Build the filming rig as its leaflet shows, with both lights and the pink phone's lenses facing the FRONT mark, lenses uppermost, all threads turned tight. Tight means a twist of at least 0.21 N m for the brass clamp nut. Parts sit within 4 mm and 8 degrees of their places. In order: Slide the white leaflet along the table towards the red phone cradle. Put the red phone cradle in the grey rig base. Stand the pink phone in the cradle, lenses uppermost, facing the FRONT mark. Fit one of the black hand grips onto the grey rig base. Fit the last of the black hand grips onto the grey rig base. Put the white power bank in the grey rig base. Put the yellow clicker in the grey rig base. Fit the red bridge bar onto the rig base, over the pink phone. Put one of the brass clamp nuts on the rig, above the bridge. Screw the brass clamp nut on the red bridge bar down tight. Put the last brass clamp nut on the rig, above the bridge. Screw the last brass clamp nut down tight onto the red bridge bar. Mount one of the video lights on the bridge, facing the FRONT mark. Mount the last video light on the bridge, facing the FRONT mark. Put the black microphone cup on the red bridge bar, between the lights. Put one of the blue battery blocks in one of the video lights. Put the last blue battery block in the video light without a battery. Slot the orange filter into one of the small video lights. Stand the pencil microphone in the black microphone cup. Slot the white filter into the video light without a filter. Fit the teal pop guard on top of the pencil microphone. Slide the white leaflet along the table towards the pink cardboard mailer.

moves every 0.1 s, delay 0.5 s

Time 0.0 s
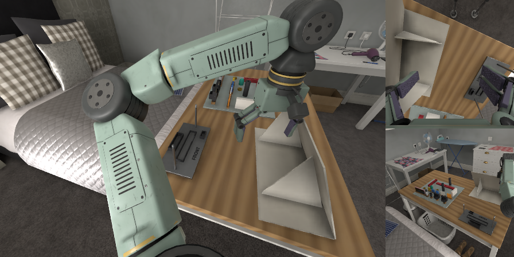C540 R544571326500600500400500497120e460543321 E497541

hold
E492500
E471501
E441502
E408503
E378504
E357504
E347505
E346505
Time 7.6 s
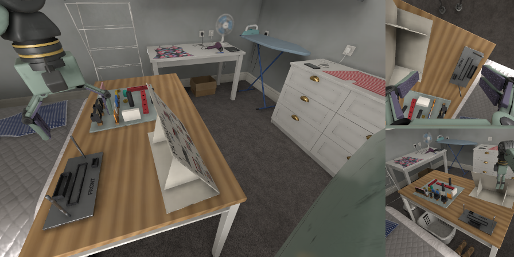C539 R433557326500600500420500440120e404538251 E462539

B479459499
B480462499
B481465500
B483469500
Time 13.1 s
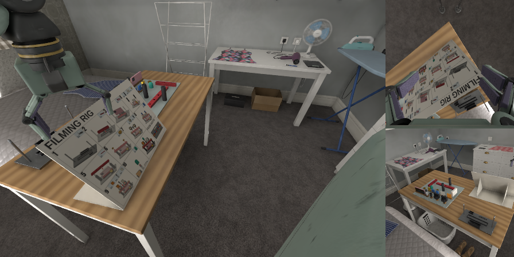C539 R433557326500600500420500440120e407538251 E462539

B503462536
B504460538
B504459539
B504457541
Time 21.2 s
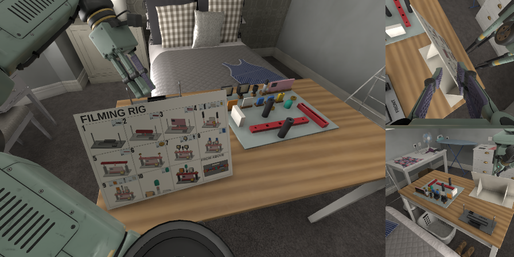C545 R467555344546583468472479406032e421535281 E488546

R492500500492484496500e491510489
R492500500491483497500
R493501499492484497500
R495500500495490498500
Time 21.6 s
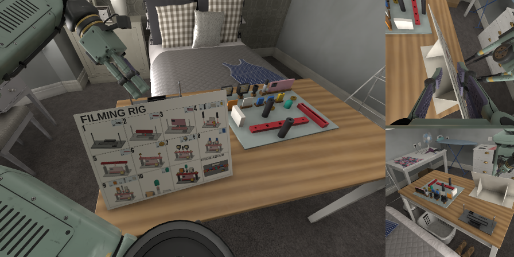C545 R464556344560575471497465406032e418537277 E488546

R498500500
hold
hold
R508507498
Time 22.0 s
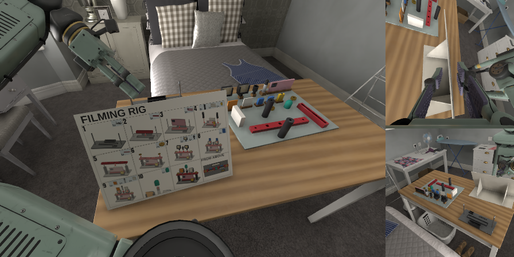C545 R460556344570568477518453414032e415541273 E488546

R516515496
R521520495
R521520495
R521519495e497504493
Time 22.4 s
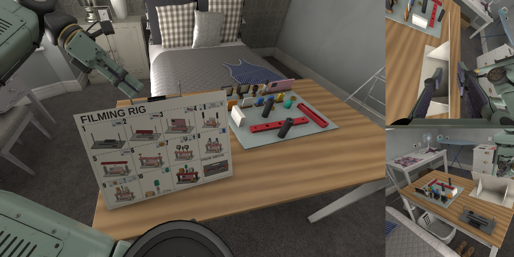C545 R459556344572567480522450416032e414541270 E488546

R519518495e498503493
R516515495e498503495
R512511497e498503497
R506505499
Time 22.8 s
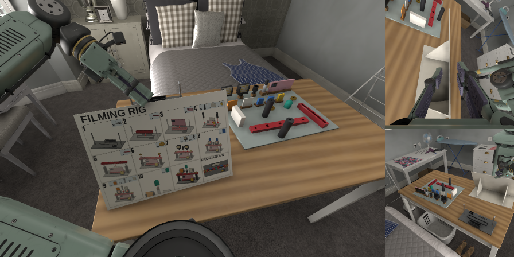C545 R466563342572567479522450416032e413543268 E488546

hold
R500500500
R500500500500500500468
hold
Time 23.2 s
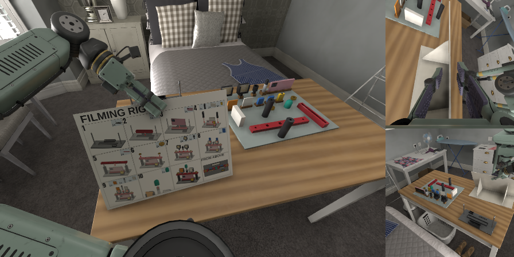C545 R474569340572567479522450416032e412544266 E488546

hold
hold
hold
hold
hold
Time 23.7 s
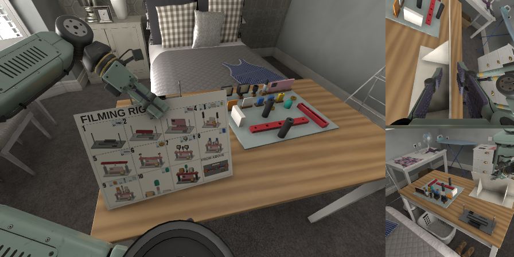C545 R475570340572567479522450416031e411545266 E488546

hold
hold
hold
hold
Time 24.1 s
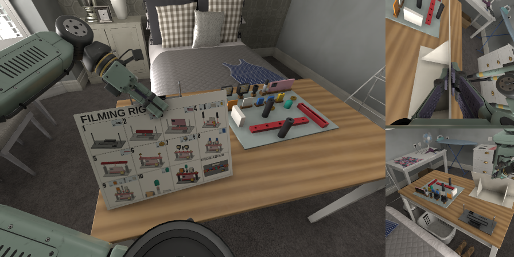C545 R475570340572567479522450416005e411545266 E488546

hold
R500496500
R500493500e498506501
R500493500e498506501
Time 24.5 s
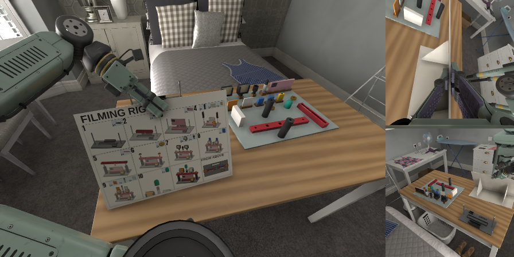C545 R475570340572567479522450416003e411545266 E488546

Re499503501
hold
R500499500499500499500
R501499498
R506497493
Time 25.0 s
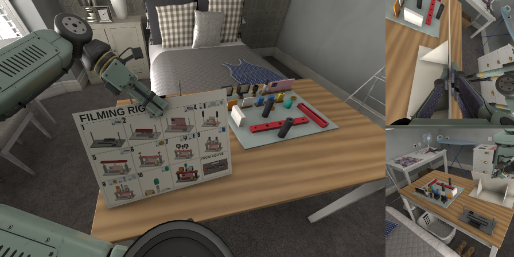C545 R475569340571567480522451416003e411545266 E488546

R512495486500501500500
R520496477500502500500
R527499470499503500500e497503486
R531499468499504500500e495510490
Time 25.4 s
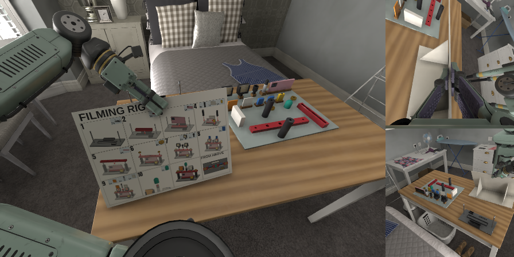C545 R475569340572566480522451416003e411546266 E488546

R533499468499504500500
R538499474499503499500
R543499481499503499500
R547499493
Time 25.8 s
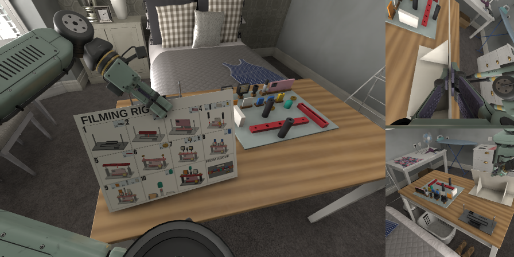C545 R478567336572566479521451416003e410546263 E488546

R552499502e507497534
R555499508e511496542
R554499511e514497545
R555499511e518498548
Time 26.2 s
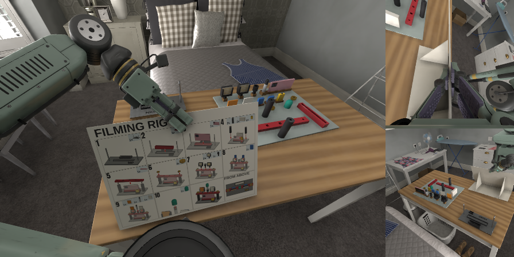C545 R494567322571566476517451415003e409548259 E488546

R554499512e520502549
R554499512e524502549
R554499512e528497545
R555499512e532500546
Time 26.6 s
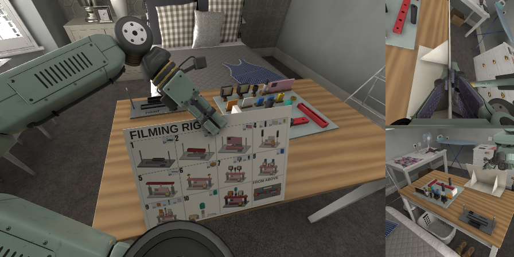C545 R515567321570566474516450415003e412545271 E488546

R555498512e536500544
R554499512e538505543
R554499512e541502539
R555499512e543498534
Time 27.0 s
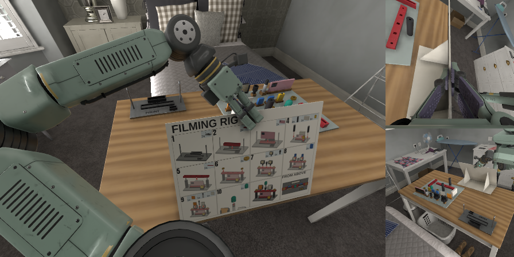C545 R535567324570567474515450415003e421545291 E488546

R555499512e546502533
R555499512e548503530
R556499512e550499525
R554499512e550496519
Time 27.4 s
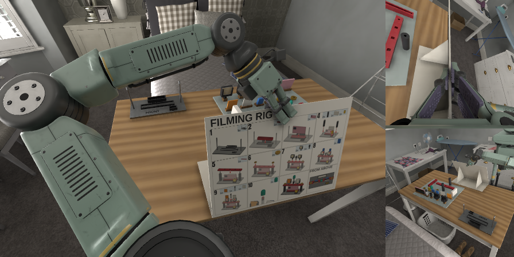C545 R561567329570567474515450415003e437545309 E488546

R554499512e550496515
R551499513e549498512
R549499513e548500510
R546499512e546501507
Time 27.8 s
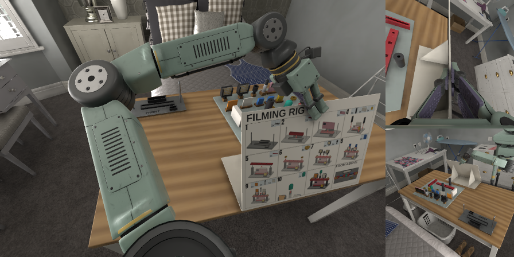C545 R584567333570567474515450415003e456545323 E488546

R546499512e547503505
R544500513
R545499513
R546500513
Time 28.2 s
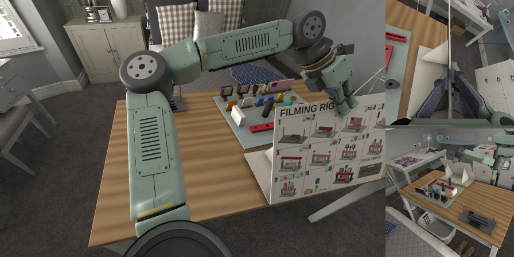C545 R603567337570566474515450415003e478544330 E488546

R543499511
R537500510
R530501509
R520503507
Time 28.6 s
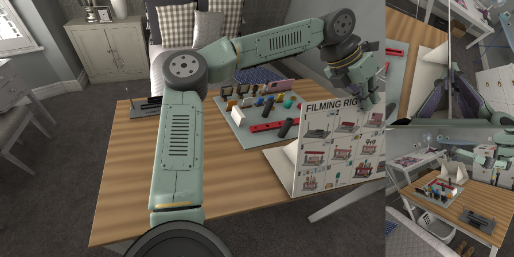C545 R625567342570566474515450415003e497545332 E488546

R511504503
R504505502
R501506500
R500505500
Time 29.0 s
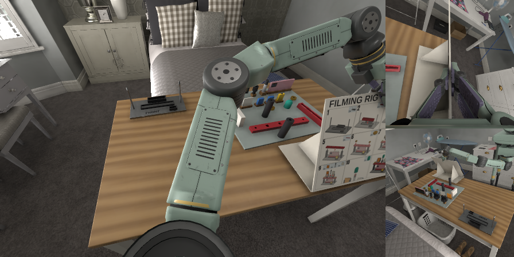C545 R642567346570566473515450415003e518548329 E488546

hold
hold
hold
R501501500501500500524
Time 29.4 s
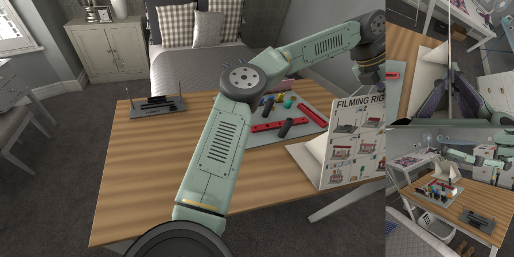C545 R648569348570566474515450415003e525550327 E488546

hold
hold
hold
hold
hold
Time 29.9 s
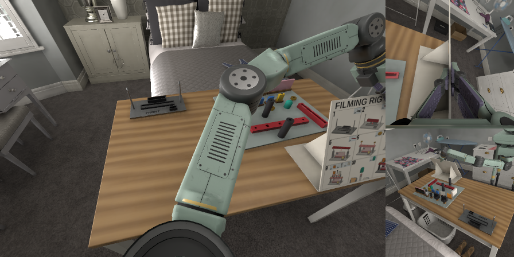C545 R648570348570566474516450415003e525550328 E488546

R495496502500500500506
R487488504
R480481507
R476478508
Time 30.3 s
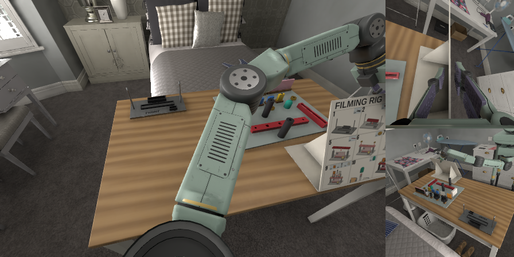C545 R649571348570566474516450415026e525550327 E488546

R475478508
R474479508
R472483508501503501500
R471491506504508502500
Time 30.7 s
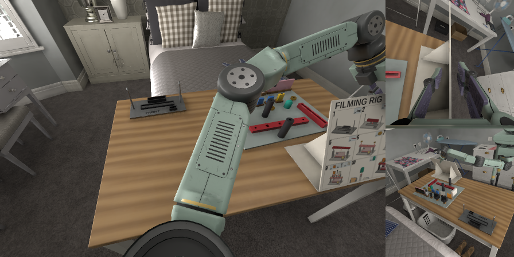C545 R646569349570566474516450415036e523549328 E488546

R468497506507513503500
R466501506508515504500
R465501506509517504500
R465502505509517504500
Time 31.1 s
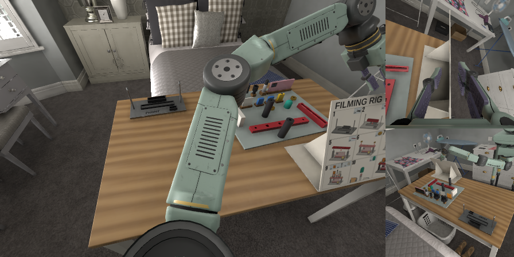C545 R636559353571566475516450415036e515545329 E488546

R465505505509517505500
R464507506509517505500
R468509505509517504500
R472511504509517504500
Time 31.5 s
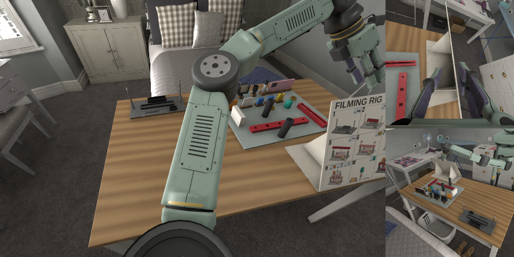C545 R622557355564571470504459409036e511544329 E488546

R476513503510517505500
R479514503509517505500
R480516503509517505500
R480517503509516504500
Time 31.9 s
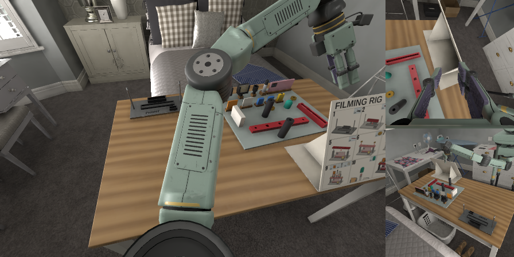C545 R609558358553578467485470406036e507543330 E488546

R481517502509516504500e492498500
R481517502509517504500
R481517502509517505500
R481517503509516505500
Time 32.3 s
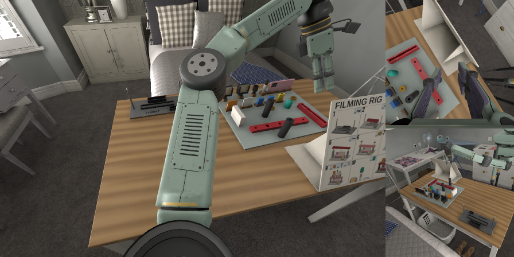C545 R597564360539586467461483410036e505543330 E488546

R481517503510516504500
R481517503509517504500
R481517503509517504500
R481517503509517504500
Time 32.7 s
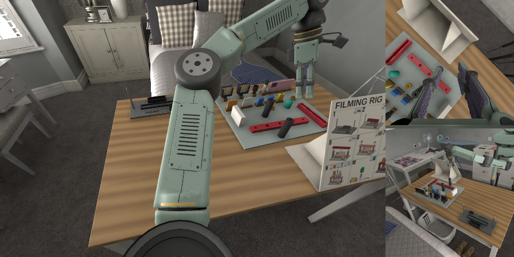C545 R588571361526592471440492420036e501543331 E488546

R481517502509516504500
R482516502509516504500
R481517503509517504500
R481517503509517504500
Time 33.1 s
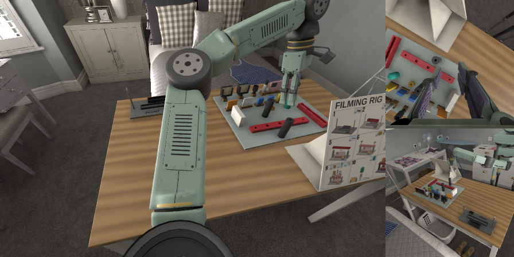C545 R580578362514597479423498436036e496544331 E488546

R485513502507513504500
R493506501504506502500
hold
hold
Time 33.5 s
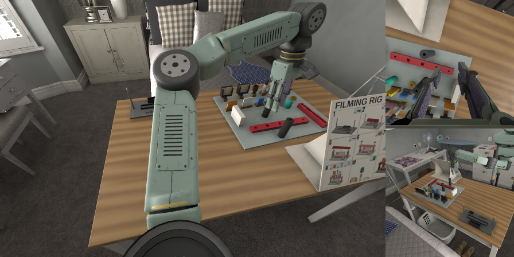C545 R572585363505599490410500456036e490544331 E488546

hold
B501498500
B503493500
B506487500
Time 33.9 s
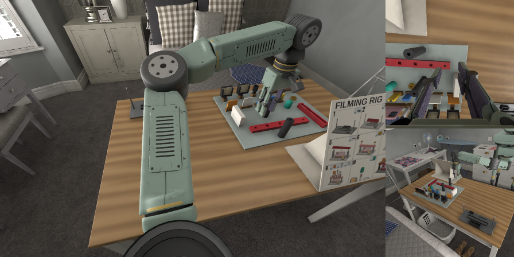C545 R567591364500600500404500474036e484544331 E488546

B509482500
B512478500
B514474500
B515469500
B517465500
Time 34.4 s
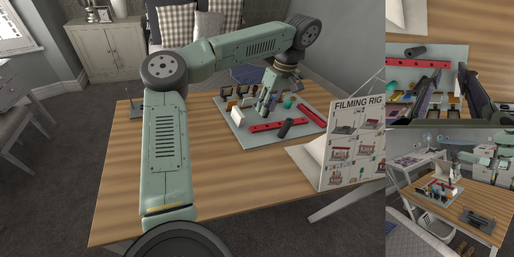C545 R567590365500600500404500473036e484544331 E488546

B518463500
B520460500
B521458499
B521457499
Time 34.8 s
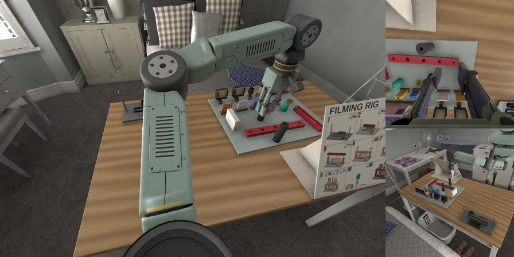C545 R567590364500600500404500473036e484544331 E488546

B521457500
B522457500
B522457500
B521457500
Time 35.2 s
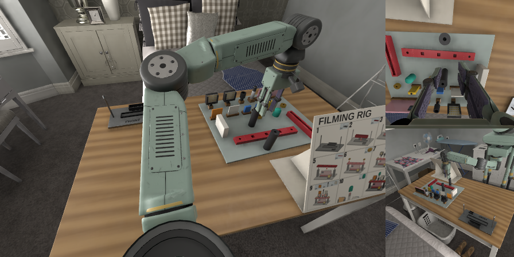C545 R567591364500600500404500473036e486544332 E488546

B520459500
B518463500
B517466500
B515470500
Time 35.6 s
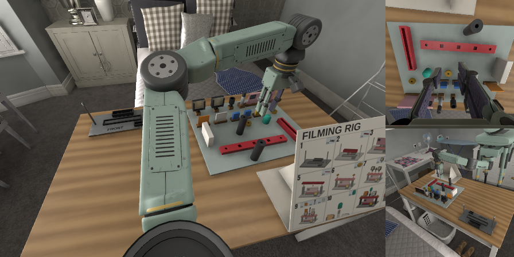C545 R567591364500600500404500473036e484544331 E488546

B513473500
B511478500
B509482500
B507487500
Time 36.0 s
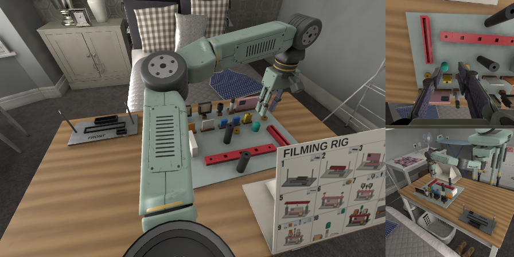C545 R567591364500600500404500473036e484544331 E488546

B504492500
hold
hold
hold
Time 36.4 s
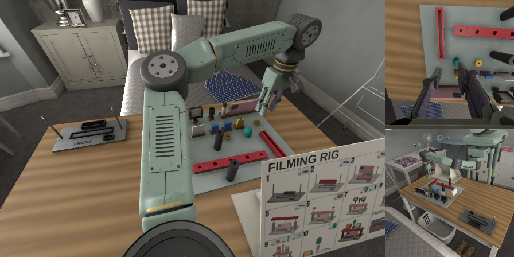C545 R567591364500600500404500473036e484544331 E488546

hold
hold
R504504492
R508510483
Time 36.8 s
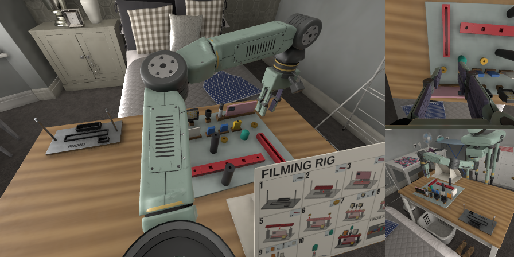C545 R567591364500600500404500473036e484544331 E488546

R511521475
R513530471500501500500
R514535470
R513536472
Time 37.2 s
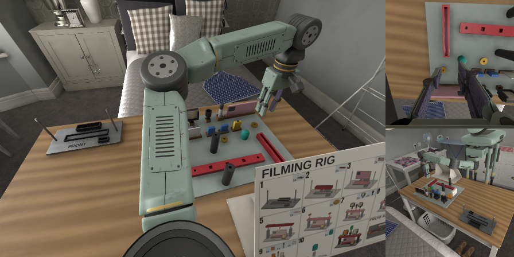C545 R567591364500600500404500473036e484544331 E488546

R510536478
R507535484
R504522491
R501507497
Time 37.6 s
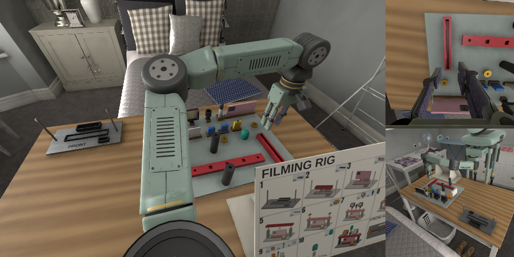C545 R572601353500600500403500474036e484547332 E488546

hold
hold
R500507501
R500514501
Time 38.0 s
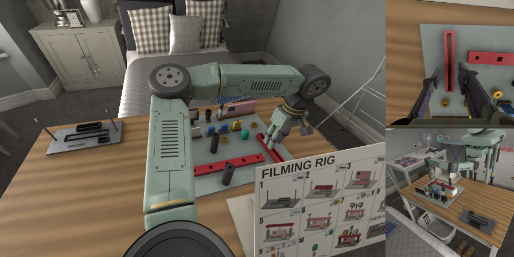C545 R575616345500600500403500474036e486552334 E488546

R500517500500501500500
R500514500
R500509500
hold
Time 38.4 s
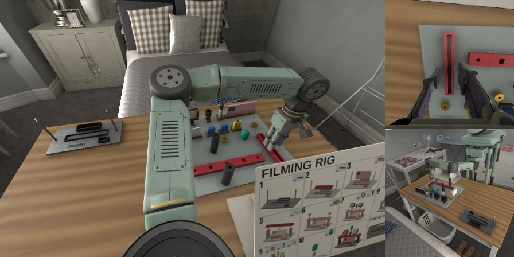C545 R575616344500600500403500474036e486553334 E488546

hold
R500499500500500500477
hold
R500500500
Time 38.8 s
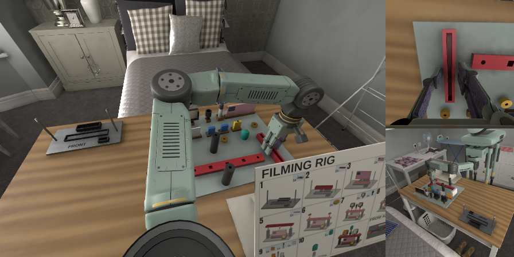C545 R575623345500600500403500475036e486556335 E488546

hold
hold
hold
hold
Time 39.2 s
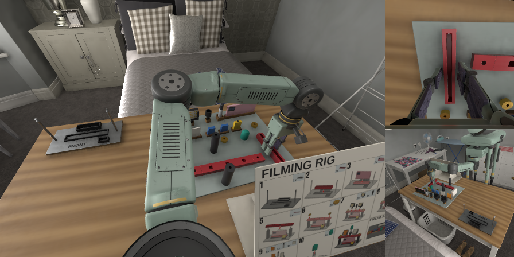C545 R575623345500600500403500475034e486556335 E488546

hold
hold
hold
R499487500
